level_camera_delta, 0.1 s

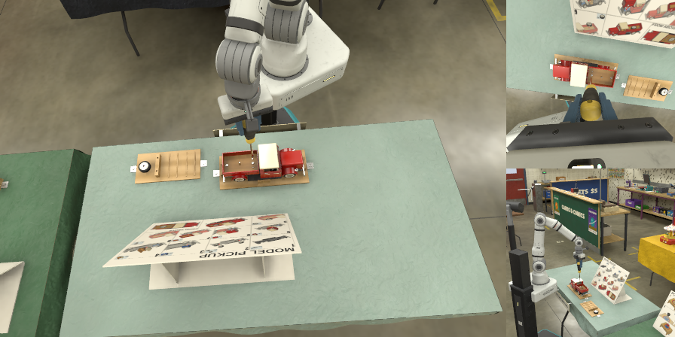R -46 623 380, 1 100 -1, -96 1 -29, 31. Base. Camera 892, -5 92 40, 100 6 0

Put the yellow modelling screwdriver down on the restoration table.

R516449503502484501499 B500500500
